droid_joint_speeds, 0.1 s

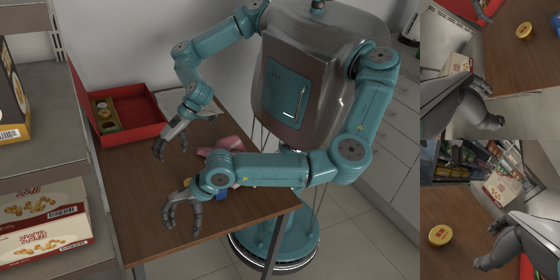R joints 63 27 -76 105 24 -85 74, 516 -84 106, 2 -1 -100, 100 -3 2, 67, tips 16 6 125, 21 88 126, 4 88 125. L joints 75 30 -73 68 70 -56 -37, 636 188 114, 22 30 -93, -42 89 18, 57, tips 15 -11 124, 21 -82 125, 4 -82 125. Torso joints 318. Base. Camera 889 636 827, -46 -63 -63, -83 56 4

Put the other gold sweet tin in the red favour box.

[-0.05, -0.56, -0.12, -0.39, -0.12, 0.07, -0.10, 0.31, 0.000, 0.000, 0.000, 0.000, 0.000, 0.000, 0.000, 0.000, 0.000, 0.00, 0.00, 0.00, 0.00, 0.00, 0.00, 0.00, 0.41, 0.000, 0.000, 0.000, 0.000, 0.000, 0.000, 0.000, 0.000, 0.000, 0.000, 0.000, 0.000, 0.00]
